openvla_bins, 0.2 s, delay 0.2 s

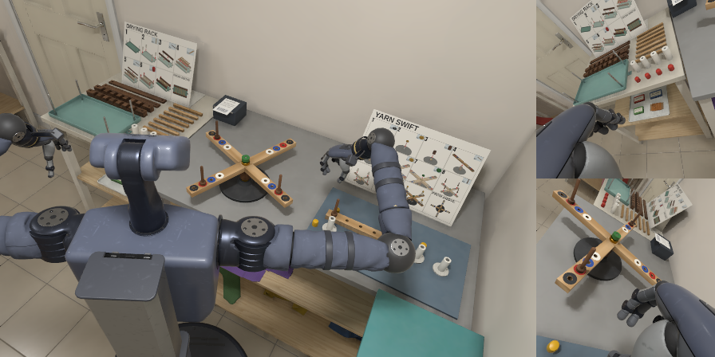R 209 -12 1175, -7 71 70, -71 -53 47, 37, tips 15 20 124, 24 73 125, 6 73 125, -10 40 66, -22 39 59. L -630 -55 1102, -7 72 69, -1 69 -72, 96, tips 15 12 123, 21 -106 124, 4 -106 125, -13 -107 122, -28 -104 102. Base. Camera 1009, 7 -72 -69

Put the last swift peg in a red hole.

131 147 145 128 128 128 99 128 128 128 128 128 128 128 128 128 128 128 128 128 128 128 128 128 128 128 128 128 255 128 128 128 128 128 128 128 128 128 128 128 128 128 128 128 128 128 128
